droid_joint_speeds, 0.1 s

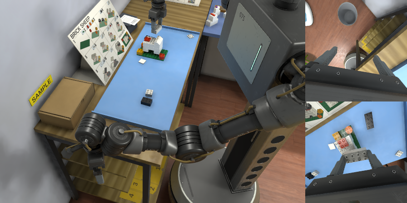R joints 75 95 -87 115 -79 -4 -30, 292 -582 158, 0 0 -100, -64 -77 0, 62. L joints 42 -8 0 69 -16 -113 21, 638 162 112, 0 0 -100, 0 -100 0, 110. Torso joints 804. Base. Camera 562 614 927, -14 -65 -75, -98 18 3

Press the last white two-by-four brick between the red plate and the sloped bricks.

[-0.09, -0.26, -0.03, -0.02, 0.08, -0.10, -0.29, 0.52, 0.00, 0.00, -0.01, 0.00, 0.00, 0.00, 0.00, 0.00, 0.000, 0.000, 0.000, 0.00]
